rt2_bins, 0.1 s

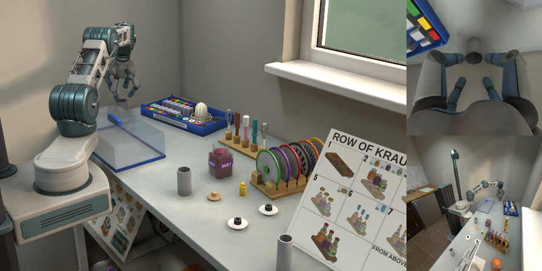R 542 582 116, 6 35 -93, -59 77 25, 64, tips 0 -42 158, 42 0 158, 0 42 158, -42 0 158. Base. Camera -302 -1128 701, 55 74 -39, 80 -60 -1

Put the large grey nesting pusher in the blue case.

0 128 128 124 128 128 128 152 128 128 128 128 128 128 128 128 128 128 128 128 128 128 128
